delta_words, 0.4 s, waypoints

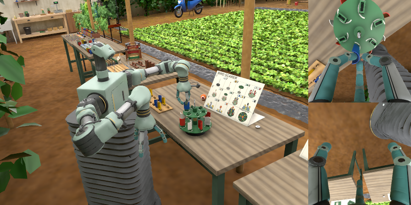R -89 664 997, 1 100 0, 30 0 95, 142, tips 0 -82 147, 71 41 147, -71 41 147. L 136 732 1540, 2 100 -1, 29 -1 -96, 15, tips 0 16 146, 14 -8 146, -13 -8 146. Base. Camera 942, -4 42 91, 100 9 0

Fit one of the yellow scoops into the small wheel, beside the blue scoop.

R right 0 tipleft 1 L left 14 up 41 away 37 ccw 7 open 4t500502500i502499500m498499500 B500500500
